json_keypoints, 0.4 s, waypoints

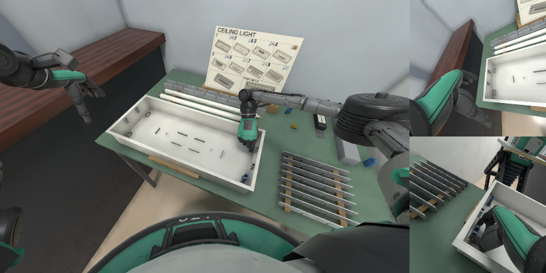R 390 -268 39, -12 -29 -95, -92 39 0, 9, tips 18 30 124, 15 64 125, 7 45 63, -10 43 56, -22 41 51. L 459 285 272, 0 0 -100, -100 0 0, 96, tips 15 12 123, 21 -106 124, 4 -106 125, -13 -107 122, -28 -104 102. Base. Head -7 51. Camera 92 -9 558, 58 -8 -81, -13 -99 1
{"right": {"points": [404.9, -233.5, 153.4, 403.9, -273.5, 39.3, 377.1, -262.1, 39.3], "thumb": [17.7, 30.1, 123.5], "index": [15.2, 63.8, 124.7], "middle": [6.7, 44.8, 62.8], "ring": [-10.5, 42.5, 55.7], "little": [-21.9, 41.5, 50.7]}, "left": {"points": [458.6, 285.6, 392.3, 400.7, 285.4, 272.2, 516.7, 285.5, 272.3], "thumb": [15.0, 12.0, 123.1], "index": [21.1, -105.7, 124.2], "middle": [4.0, -106.2, 125.3], "ring": [-12.6, -106.9, 121.5], "little": [-28.1, -104.4, 102.2]}, "base": [0.0, 0.0, 0.000], "head": [-0.130, 0.896]}

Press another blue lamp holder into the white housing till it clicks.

{"right": {"points": [404.9, -234.9, 153.6, 399.5, -272.8, 39.5, 381.1, -265.0, 39.5], "thumb": [20.8, 69.4, 103.6], "index": [23.3, 24.5, 102.9], "middle": [6.6, 44.8, 62.8], "ring": [-10.7, 42.8, 55.4], "little": [-21.5, 41.5, 50.7]}, "left": {"points": [460.6, 284.5, 392.2, 402.6, 284.5, 272.2, 518.6, 284.5, 272.2]}, "base": [0.0, 0.1, 0.000]}
